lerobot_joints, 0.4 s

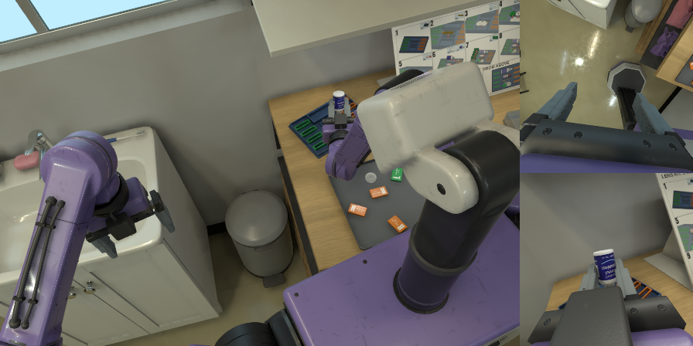R joints 108 -12 8 90 -111 -92 -167, 656 -223 928, 89 -45 -3, -45 -89 0, 31. L joints 159 80 60 120 9 -158 -67, 340 341 1205, 0 0 -100, 0 -100 0, 94. Torso joints 768. Base. Camera -71 197 1827, 56 -12 -82, -39 -91 -14
{"right_j1.pos": 108.0, "right_j2.pos": -12.0, "right_j3.pos": 8.0, "right_j4.pos": 89.7, "right_j5.pos": -110.6, "right_j6.pos": -92.3, "right_j7.pos": -167.4, "right_grip.pos": 33, "left_j1.pos": 158.5, "left_j2.pos": 79.7, "left_j3.pos": 60.1, "left_j4.pos": 119.9, "left_j5.pos": 9.1, "left_j6.pos": -158.2, "left_j7.pos": -66.8, "left_grip.pos": 100, "t1.pos": 768.4, "forward.pos": 0.0, "left.pos": 0.0, "turn_left.pos": 0.0}

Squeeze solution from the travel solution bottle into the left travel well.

{"right_j1.pos": 108.0, "right_j2.pos": -12.0, "right_j3.pos": 8.0, "right_j4.pos": 89.7, "right_j5.pos": -110.6, "right_j6.pos": -92.3, "right_j7.pos": -167.3, "right_grip.pos": 1, "left_j1.pos": 158.5, "left_j2.pos": 79.7, "left_j3.pos": 60.1, "left_j4.pos": 119.9, "left_j5.pos": 9.1, "left_j6.pos": -158.2, "left_j7.pos": -66.7, "left_grip.pos": 100, "t1.pos": 768.5, "forward.pos": 0.0, "left.pos": 0.0, "turn_left.pos": 0.0}
